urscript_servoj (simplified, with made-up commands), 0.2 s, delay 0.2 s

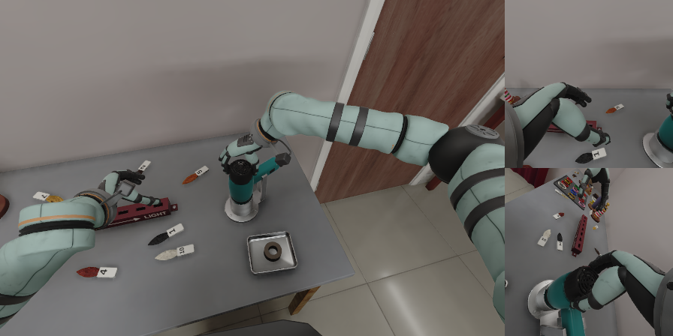R joints 70 46 -66 93 103 -61 -1, 502 -51 180, 0 -1 -100, 29 96 -1, 52, tips 12 6 105, 18 71 105, 3 71 105. L joints 23 42 -26 138 47 -103 132, 442 153 225, 34 -54 -77, -85 -53 0, 63, tips 13 -1 105, 18 -77 106, 3 -77 105. Torso joints 280. Base. Camera 119 -13 644, 64 -11 -76, -16 -99 1
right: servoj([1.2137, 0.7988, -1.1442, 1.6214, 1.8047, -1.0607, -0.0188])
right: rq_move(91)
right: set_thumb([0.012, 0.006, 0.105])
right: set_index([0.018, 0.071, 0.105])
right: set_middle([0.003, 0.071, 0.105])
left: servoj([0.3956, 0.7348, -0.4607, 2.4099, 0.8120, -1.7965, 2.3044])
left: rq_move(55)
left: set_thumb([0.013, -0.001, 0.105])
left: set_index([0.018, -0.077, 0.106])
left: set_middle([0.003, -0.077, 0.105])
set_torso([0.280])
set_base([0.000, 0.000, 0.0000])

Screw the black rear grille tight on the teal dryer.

right: servoj([1.2517, 0.7823, -1.2464, 1.8762, 1.1605, -1.3548, 1.4501])
right: rq_move(138)
right: set_thumb([0.014, 0.026, 0.103])
right: set_index([0.018, 0.058, 0.104])
right: set_middle([0.003, 0.064, 0.104])
left: servoj([0.3958, 0.7347, -0.4607, 2.4100, 0.8120, -1.7974, 2.3047])
set_base([0.000, 0.000, -0.0003])
